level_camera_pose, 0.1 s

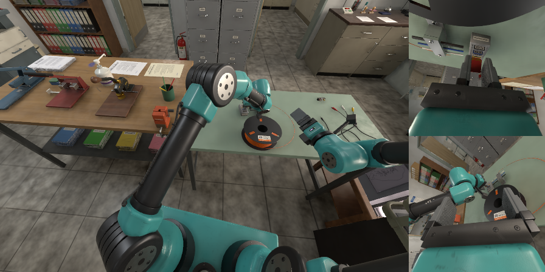R 380 431 407, -15 15 98, 77 64 1, 94. L 255 610 683, -3 90 43, -100 1 -9, 23. Camera 693, 0 80 60, 100 0 0
R595608352485515598577564501094 L564652421497590543400501491023

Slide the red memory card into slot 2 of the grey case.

L564654421497590544400500493022
